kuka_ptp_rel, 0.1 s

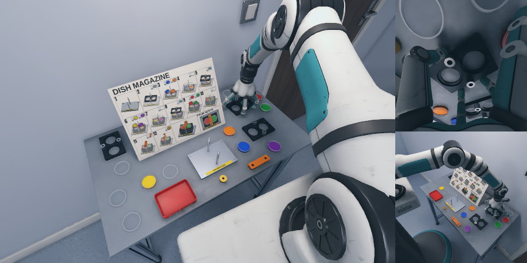R joints 25 71 64 0 44 144, 659 -275 15, 0 0 -100, -98 -20 0, 93, tips 0 -55 147, 113 -36 129, 30 43 147, -32 45 147, -112 -37 129. Torso joints 805. Base. Camera 96 205 687, 57 -25 -78, -40 -92 0

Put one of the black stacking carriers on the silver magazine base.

GRIP(75.7)
SET_thumb({thumb_x 0.0, thumb_y 7.7, thumb_z -2.0})
SET_index({index_x -3.0, index_y 1.0, index_z 3.0})
SET_middle({middle_x -3.4, middle_y -5.1, middle_z -1.9})
SET_ring({ring_x 3.6, ring_y -6.4, ring_z -2.1})
SET_little({little_x 2.0, little_y 1.0, little_z 2.0})
